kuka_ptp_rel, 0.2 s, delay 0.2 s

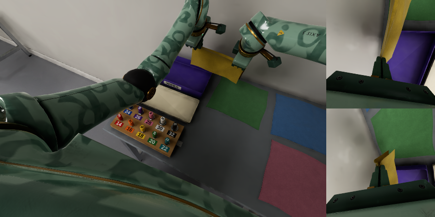R joints 99 12 -108 71 -138 79 -30, 656 -90 199, 53 -14 -84, -81 20 -55, 3. L joints 61 -10 -8 58 152 97 60, 703 97 196, 52 -13 -84, -82 20 -54, 2. Torso joints 357. Base. Camera 122 26 578, 48 20 -86, 39 -92 0

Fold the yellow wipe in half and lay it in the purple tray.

R: PTP_REL {A1 0.08, A2 0.09, A3 -0.02, A4 0.26, A5 -0.07, A6 0.08, A7 0.13}
R: GRIP(0.0)
L: PTP_REL {A1 -0.12, A2 0.03, A3 -0.08, A4 0.33, A5 -0.07, A6 0.22, A7 -0.05}
L: GRIP(0.0)
SET_base({forward 18.0, left 9.2, turn_left 2.74})
